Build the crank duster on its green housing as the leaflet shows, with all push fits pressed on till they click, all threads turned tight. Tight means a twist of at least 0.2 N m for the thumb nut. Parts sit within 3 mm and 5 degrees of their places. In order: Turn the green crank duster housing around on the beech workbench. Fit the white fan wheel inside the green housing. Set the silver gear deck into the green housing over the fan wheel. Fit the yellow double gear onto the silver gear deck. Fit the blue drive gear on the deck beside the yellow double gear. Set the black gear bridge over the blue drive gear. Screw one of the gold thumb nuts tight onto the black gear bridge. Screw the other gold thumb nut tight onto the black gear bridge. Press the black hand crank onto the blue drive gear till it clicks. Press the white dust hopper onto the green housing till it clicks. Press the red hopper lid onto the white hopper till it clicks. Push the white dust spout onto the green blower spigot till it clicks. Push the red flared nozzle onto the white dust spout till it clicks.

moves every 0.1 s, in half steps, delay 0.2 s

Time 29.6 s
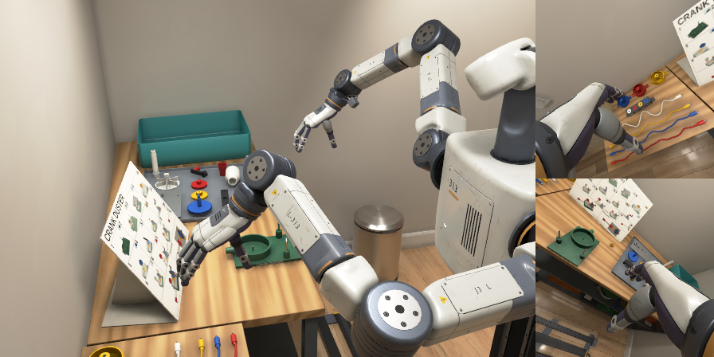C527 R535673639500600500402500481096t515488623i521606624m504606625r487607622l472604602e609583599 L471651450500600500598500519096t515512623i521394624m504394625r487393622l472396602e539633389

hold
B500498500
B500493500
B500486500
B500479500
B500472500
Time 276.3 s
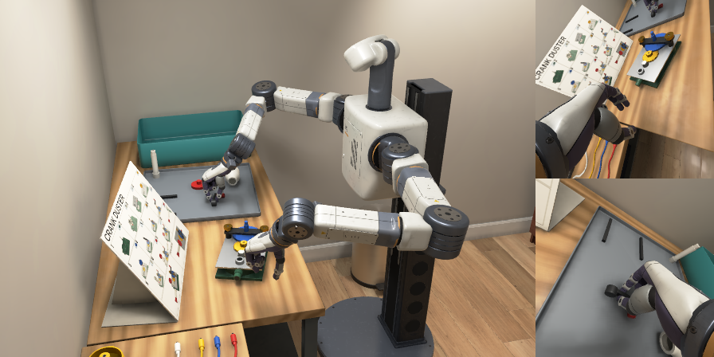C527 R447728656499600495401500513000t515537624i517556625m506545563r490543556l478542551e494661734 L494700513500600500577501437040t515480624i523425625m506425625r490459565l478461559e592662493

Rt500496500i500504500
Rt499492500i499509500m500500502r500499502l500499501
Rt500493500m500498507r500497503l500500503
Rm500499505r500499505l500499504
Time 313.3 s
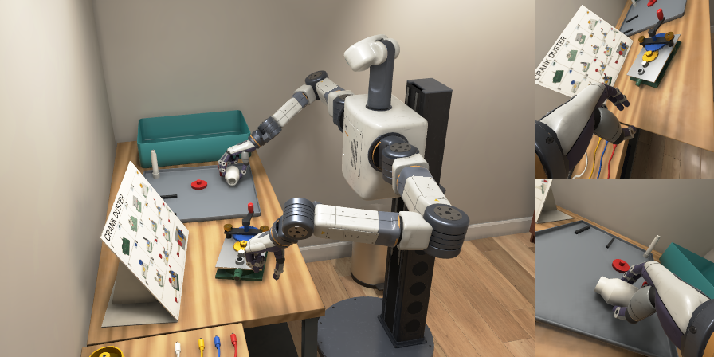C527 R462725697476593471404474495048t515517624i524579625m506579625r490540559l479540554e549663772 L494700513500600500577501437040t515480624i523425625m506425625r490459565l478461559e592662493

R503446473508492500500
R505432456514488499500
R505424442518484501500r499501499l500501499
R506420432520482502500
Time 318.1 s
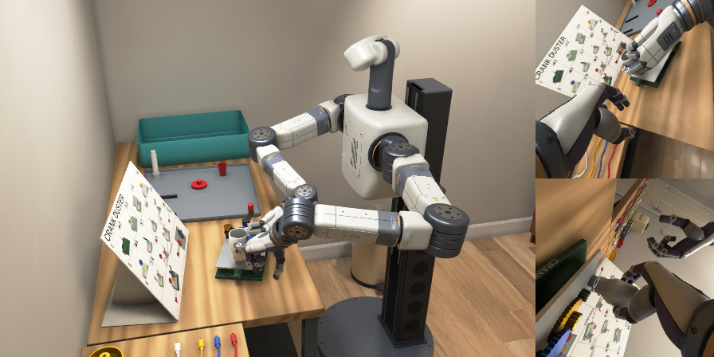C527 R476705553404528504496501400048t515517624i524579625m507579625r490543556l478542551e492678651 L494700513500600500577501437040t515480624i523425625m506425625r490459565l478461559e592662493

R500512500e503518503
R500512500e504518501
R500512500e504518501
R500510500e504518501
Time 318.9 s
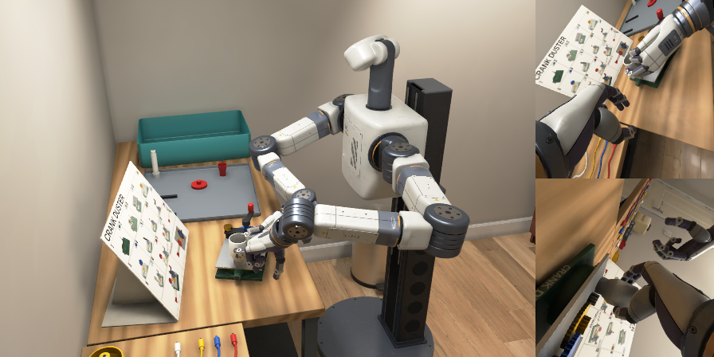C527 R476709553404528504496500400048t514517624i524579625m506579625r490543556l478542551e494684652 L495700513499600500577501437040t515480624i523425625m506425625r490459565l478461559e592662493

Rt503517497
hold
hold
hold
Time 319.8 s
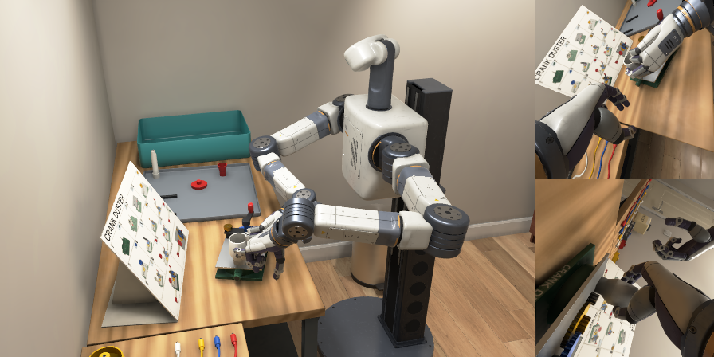C527 R476709553404529504496500400047t515517624i524579625m506579625r490543556l478542551e494686652 L495700513499600500577501437040t515480624i523425625m506425625r490459565l478461559e592662493

R500516500l500501499e509526503
R497518500r500501499e509526503
R497522500e509526503
R497526500e507526507
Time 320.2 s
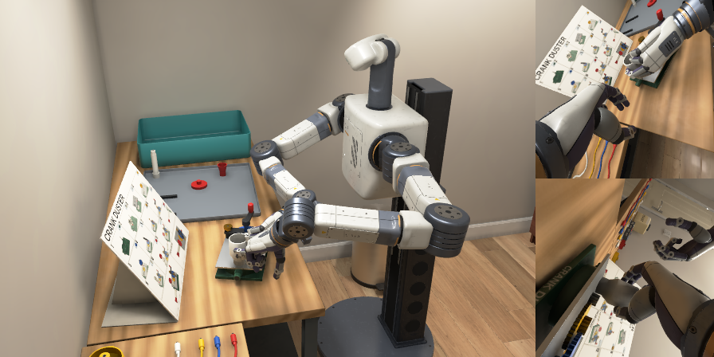C527 R476709553404528503496499400046t513517624i524579625m506579625r490543556l478542551e495691652 L495700513499600500577501437040t515480624i523425625m506425625r490459565l478461559e592661493

hold
hold
hold
R496524504e506516503
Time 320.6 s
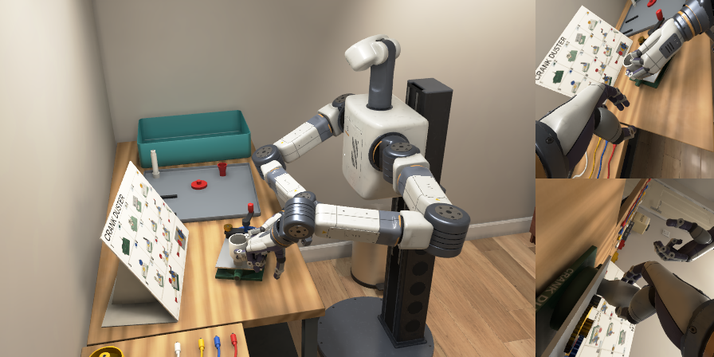C527 R476710552404527503497499400046t510518624i523578625m505579625r490543556l478542551e496693653 L495700513499600500577501437040t515480624i523425625m506425625r490459565l478461559e592662493

R496526504e509524505
R496530502e510526504
R494532503e510524504
hold
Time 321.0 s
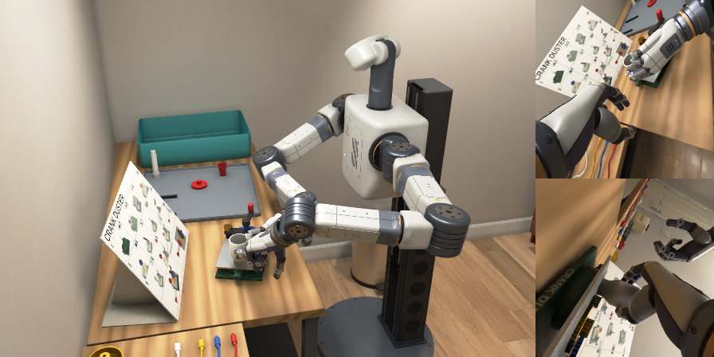C527 R476710552404527503497498400046t509518624i523578625m505580625r490543556l478542551e498696653 L495700513499600500577501437040t515480624i523425625m506425625r490459565l478461559e592662493

hold
hold
R496522502
R496516502
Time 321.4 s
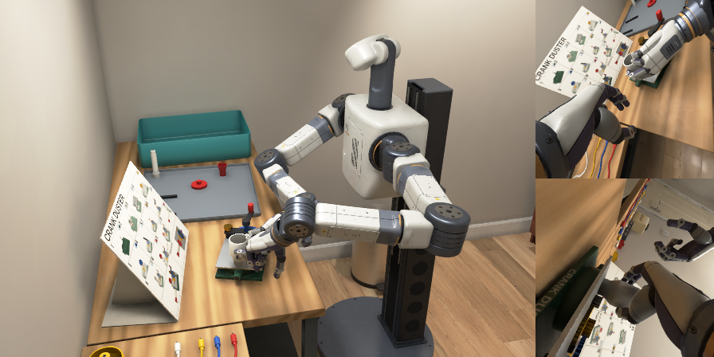C527 R476711553404527503497498400046t509517624i523578625m505579625r490543556l478542551e498698654 L495700513499600500577501437040t515480624i523425625m506425625r490459565l478461559e592662493

R496510502
R496506502
R496500502
R497498500
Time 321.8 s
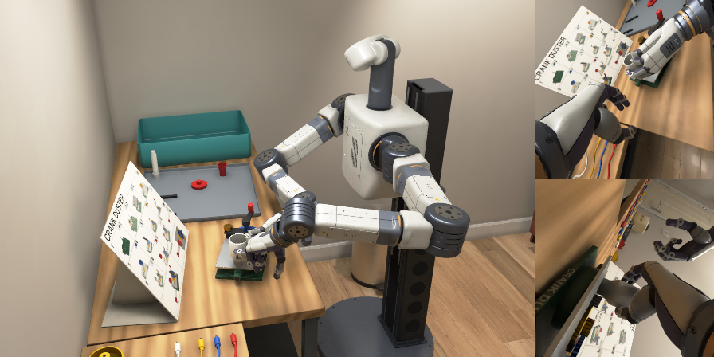C527 R476710553404528503497499400046t511517624i523578625m506579625r490543556l478542551e498697654 L495700513499600500577501437040t515480624i523425625m506425625r490459565l478461559e592662493

R497498500t506545483
hold
hold
hold
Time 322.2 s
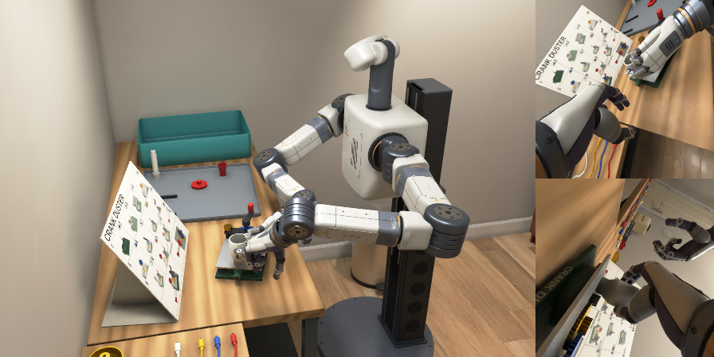C527 R476709553404529503497500400046t514517624i525578625m507579625r490543556l478542551e498697653 L495700513499600500577501437040t515480624i523425625m506425625r490459565l478461559e592662493

hold
hold
R497498500t504545483
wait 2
R500500500
R501500501t502535489i498482496m499482495
Rt500512498i499494499m500494499
Rt500499500i500501500m500501500
Rt500497500i500503500m500503500
Rt500495500i500504500m500504500
Rt501486499i500512500m500512500r500498503l501498503
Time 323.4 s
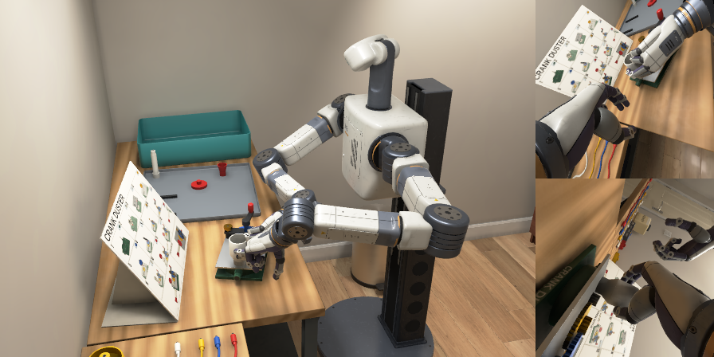C527 R476709553404529503497500400050t514515624i525580625m507581625r490543556l478542551e498697653 L494700513500600500577501437040t515480624i523425625m506425625r490459565l478461559e592662493

Rt501490500i499510500r500499503l501497505
Rt501495500i499504500m499504500r500498507l500499503
R503500500i499497500m499497500r500499503l501498503
R513490498t500502500l501499504
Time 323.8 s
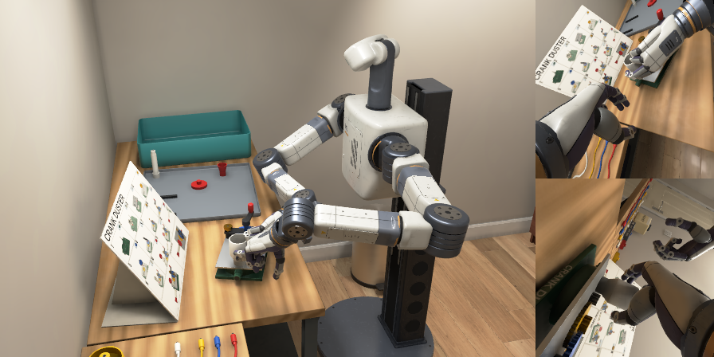C527 R476709553404529504496500400072t515504624i524591626m507592626r490542559l478540554e498697653 L494700513500600500577501437040t515480624i523425625m506425625r490459565l478461559e592662493

R523476499r500500502
R528456502r500500503l500501503
R526440508500500497500r500500502l500500501e491470489
R513418515500500494500r500500502l500500501e474432495
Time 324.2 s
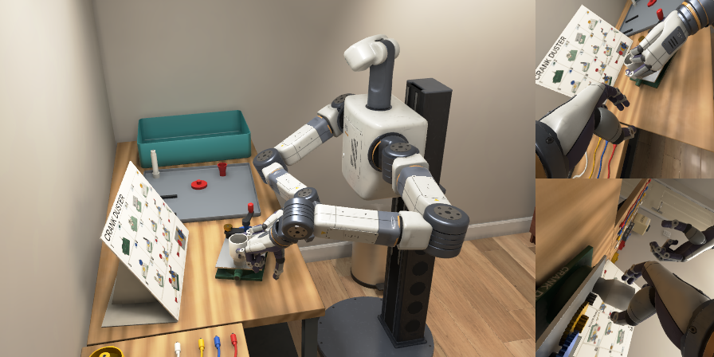C527 R479706553404529504496500400067t515506624i524588626m506588626r490541563l479539558e498695652 L494700513500600500577501437040t515480624i523425625m506425625r490459565l478461559e592662493

R495406526500500492500t500506500i500495500m500494500r500499502e459396509
R480412547501500487500t500512500i500489500m500488500e449384540
R470428570501500482500t500512500i500489500m500488500e454410564
R464450589499500477500t500511500i500489500e459454591
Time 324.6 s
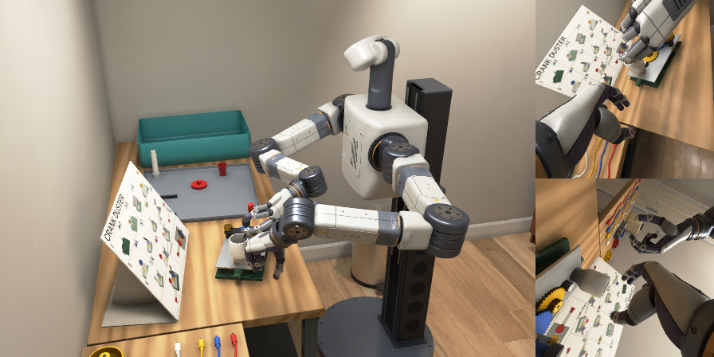C527 R481688557406533503497500400061t515509624i524585626m506585626r490540565l479539559e490676655 L494700513499600500577501437040t515480624i523425625m506425625r490459565l478461559e592662493

R461472598498500473500t501510499i500495499m500495498r500500499l500500499e468492602
R457488602499500472500t500501500i500496500m500496500r499500500l501500500e476506608
R456496601502500472500t500505499i500495499m500495499
R457500599502500472500t501518496i499488498m500489498r500501498l500501498
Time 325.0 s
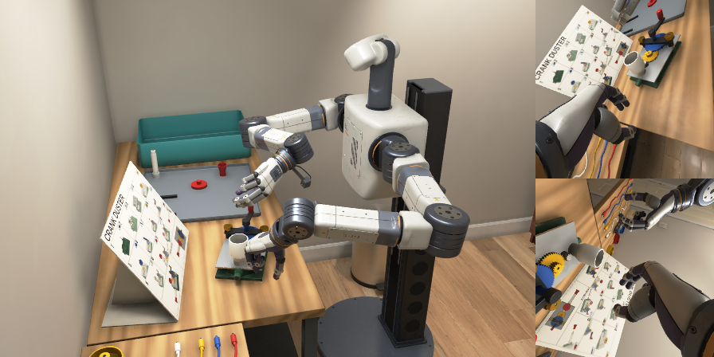C527 R474680576413549502497500400035t515523624i524573625m506574625r490540565l479539559e483671676 L494700513499600500577501437040t515480624i523425625m506425625r490459565l478461559e592662493

R458500601499500472500t500506499i500497499m500497499r500501500l500501500
R457502602499500472500t500494501i500504501m500503501r500500501l500500501
R457502602500500473500
R457502599500500473500
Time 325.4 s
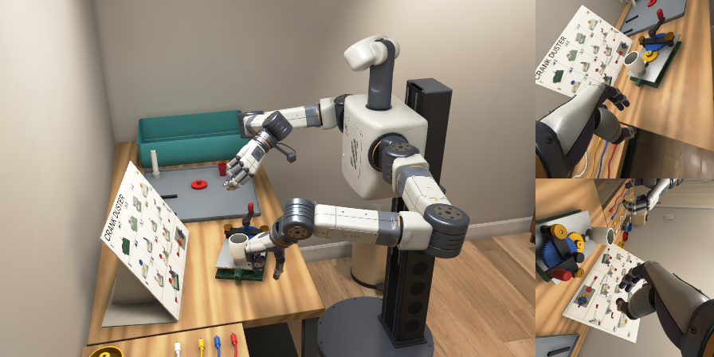C527 R465680598425566501498500400018t516532622i523566624m506566624r490541565l479540558e483674699 L494700513499600500577501437040t515480624i523425625m506425625r490459565l478461559e592662493

R457502602502500472500
R457502602502498472500
R456502601499498472500
R457502599499500472500
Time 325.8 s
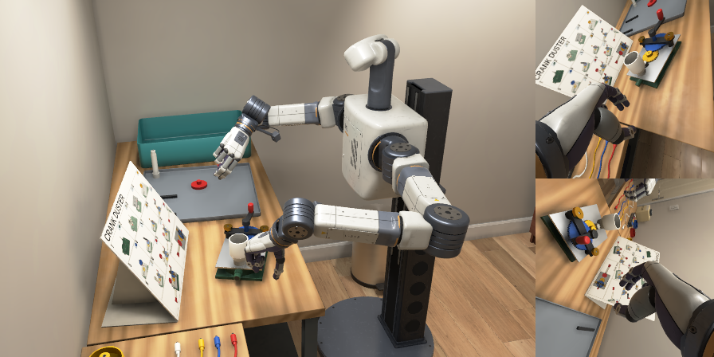C527 R457681620440580501499501400034t515522624i523571625m506571625r490540566l479539560e488675720 L494700513499600500577501437040t515480624i523425625m506425625r490459565l478461559e592662493

R456502601502500472500e529492560
R456504601502500472500e529492554
R457504602500500473500e524492542
R457504602500498473500e520494532
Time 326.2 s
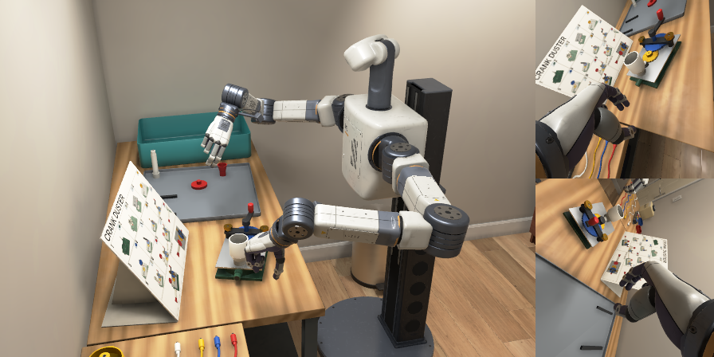C527 R448682642458591501500501400035t515521624i523571625m506571625r490540566l479539560e495674733 L494700513499600500577501437040t515480624i523425625m506425625r490459565l478461559e592662493

R456504601502498472500e512494519
R457510599502500472500e508492512
R457518596500500473500e504494507
R459532593501500476500e502496504
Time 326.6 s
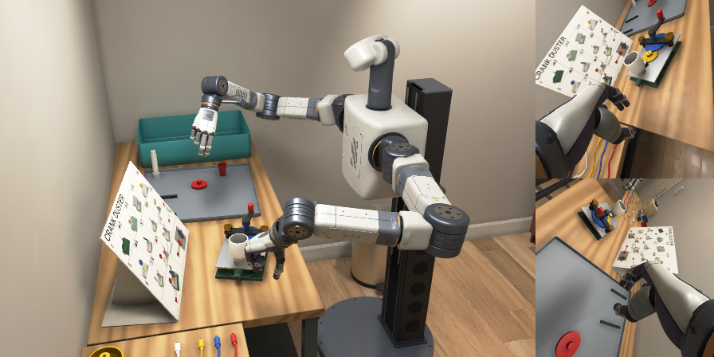C527 R440683664477597500501501400035t515521624i523571625m506571625r490540566l479539560e498673739 L495700513499600500577501437040t515480624i523425625m506425625r490459565l478461559e592662493

R463550586502500477500
R471574566502500483500
R480592542501500487500
R488594524501500493500
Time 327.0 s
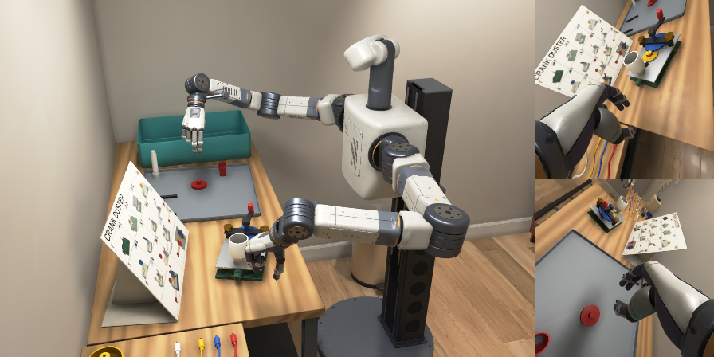C527 R432692683495600500501500400035t515521624i523571625m506571625r490540566l479539560e499674739 L495700513499600500577501437040t515480624i523425625m506425625r490459565l478461559e592662493

R493586516501500496500
R497564509
R497540503
R500520500
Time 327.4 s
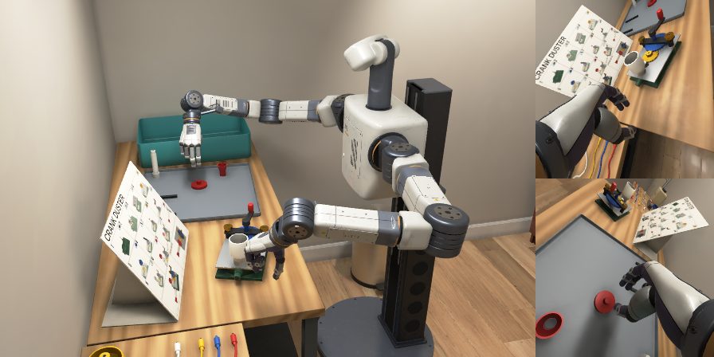C527 R431711688500600500501500400035t515521624i523571625m506571625r490540566l479539560e500681739 L494700513499600500577501437040t515480624i523425625m506425625r490459565l478461559e592662493

R500510500
R500504500
R500502500
hold
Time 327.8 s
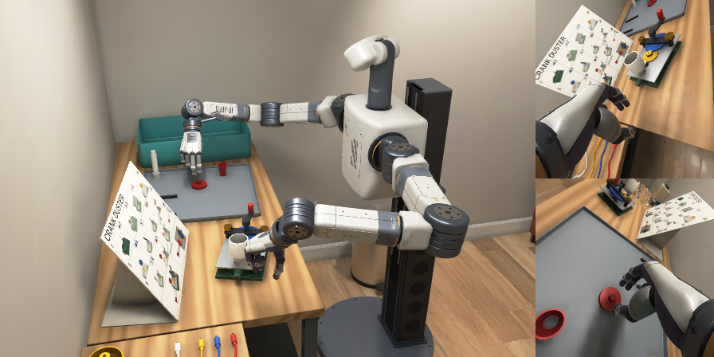C527 R430715689500600500501500400035t515521624i523571625m506571625r490540566l479539560e501682739 L494700513499600500577501437040t515480624i523425625m506425625r490459565l478461559e592662493

hold
hold
R499512499
R499526499
R499538499499498499500
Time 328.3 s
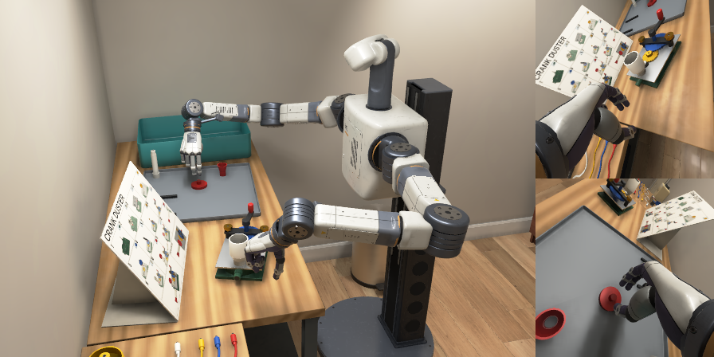C527 R430716689500600500501500400035t515521624i523571625m506571625r490540566l479539560e501682739 L495700513499600500577501437040t515480624i523425625m506425625r490459565l478461559e592662493

R500540500t500505500i500495500m500495500
R500538500
R500530500i500495500m500495500e503504503
R501518499t500504500i500497500m500497500
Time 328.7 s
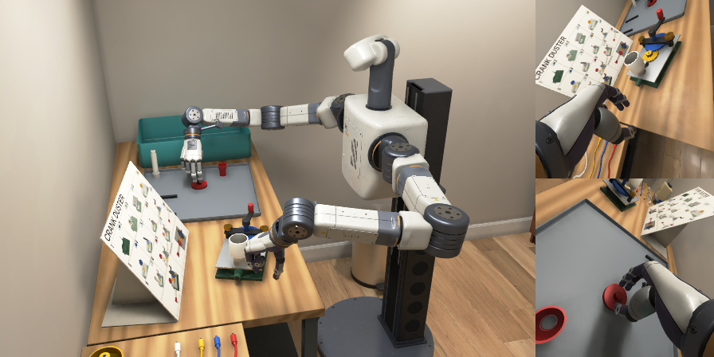C527 R430724689501600500502500400028t515525624i523568626m506568625r490540566l479539560e501686738 L494700513500600500577500437040t515480624i523425625m506425625r490459565l478461559e592662493

R500504500t500502500
Rt500508499i500496499m500496499r500500498l500500498
Rt501513497i499492498m500493498r500500497l501500497
Rt501515496i499492498m500493497
